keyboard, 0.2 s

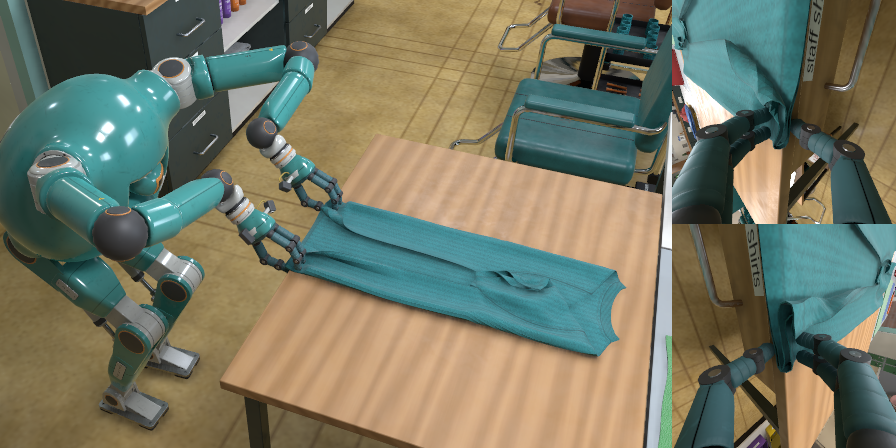R -91 1093 1173, 66 71 -25, 66 -71 -25, 22, tips 0 -18 145, 12 21 146, -12 21 147. L -11 1094 1379, 66 70 -25, -66 71 25, 18, tips 0 14 145, 12 -21 146, -12 -21 146. Base. Camera 1211, 0 64 77, 100 -1 0

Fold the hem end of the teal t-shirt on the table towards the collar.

R> x9 thumb 0 1 0 index 0 -2 -1 middle 0 -3 -1 L> z3 thumb 0 9 1 index 0 1 1 middle 0 0 1
